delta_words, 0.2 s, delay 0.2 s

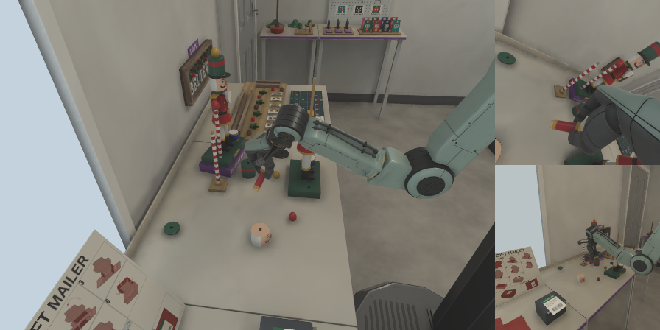R 30 584 731, 15 98 13, -63 0 77, 5, tips 19 40 148, 21 74 150, 8 54 75, -13 51 67. Base. Camera 739, -2 61 80, 100 3 0

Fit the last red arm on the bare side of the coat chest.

R right 26 up 39 away 16 tipaway 8 ccw 13 tipright 8 close 5t502514496i502486495m500499501r500499501 B500500500
